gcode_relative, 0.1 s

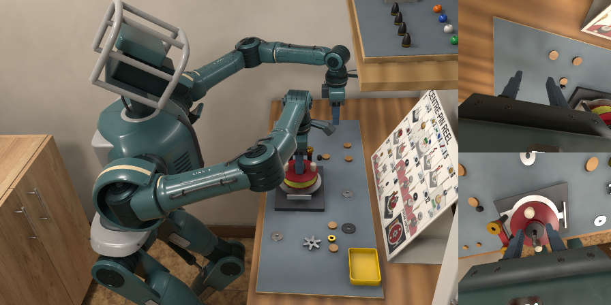R 421 94 111, 0 0 -100, -1 -100 0, 45. L 532 347 104, -1 -1 -100, 0 -100 1, 50. Base. Camera 452 -965 976, -17 78 -60, 99 13 -11

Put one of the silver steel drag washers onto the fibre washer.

T1 G91 G1 X-0.2 Y-0.1 Z3.7
